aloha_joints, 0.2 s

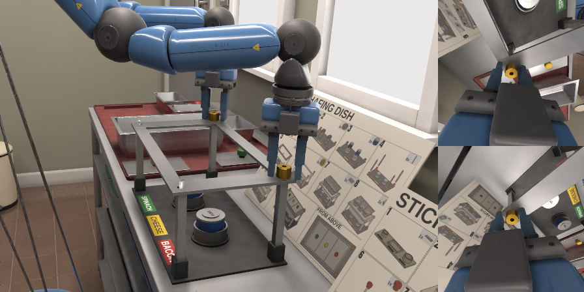R joints 37 40 59 0 -99 84, 547 -561 192, 0 0 -100, -86 51 0, 36. L joints -40 47 45 0 -92 -84, 545 -179 192, 0 0 -100, -83 56 0, 36. Torso joints 816. Base. Camera 169 -1236 490, 33 89 -32, 94 -33 4
[-0.704, 0.824, 0.787, 0.002, -1.612, -1.459, 0.39, 0.638, 0.696, 1.024, 0.002, -1.722, 1.466, 0.38, 0.816, 0.000, 0.000, 0.000]

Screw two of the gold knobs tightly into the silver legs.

[-0.703, 0.822, 0.792, 0.002, -1.615, -1.005, 0.39, 0.637, 0.700, 1.018, 0.001, -1.721, 1.013, 0.38, 0.816, 0.000, 0.000, 0.000]
